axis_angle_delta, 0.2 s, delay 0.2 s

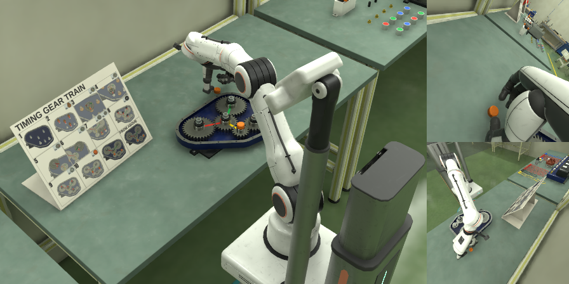R 694 -363 21, 0 0 -100, 0 -100 0, 26, tips 23 34 155, 23 99 156, 9 62 105, -14 57 93, -30 56 85. Base. Camera -486 934 1322, 51 -54 -67, -73 -68 0

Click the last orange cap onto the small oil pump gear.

position: -0.1 0.1 -2.0; rotation: -0.59 -0.45 0.68 0.8; gripper: 1.6; thumb: 0.1 0.6 0.0; index: 0.1 -0.8 0.0; middle: 0.0 0.0 0.0; ring: 0.0 0.0 0.0; little: 0.0 -0.1 -0.1
base: 0.0 0.0 0.0
